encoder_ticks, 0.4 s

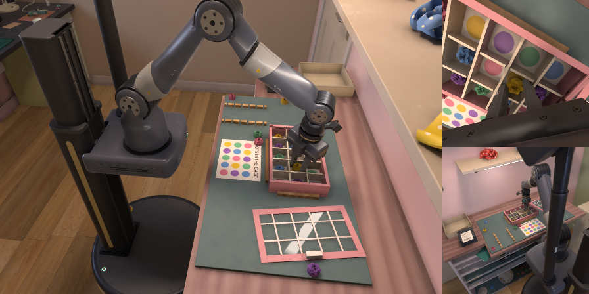R joints 11 48 73 4 64 -57, 557 -80 56, -8 8 -99, 69 -71 -11, 28. Torso joints 500. Base. Camera 391 -794 734, -8 75 -66, 99 10 0
2170,2599,2879,2093,2776,1399,28,500,0,0,2048

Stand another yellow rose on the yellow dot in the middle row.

2151,2577,2944,2051,2673,1439,26,500,0,0,2048
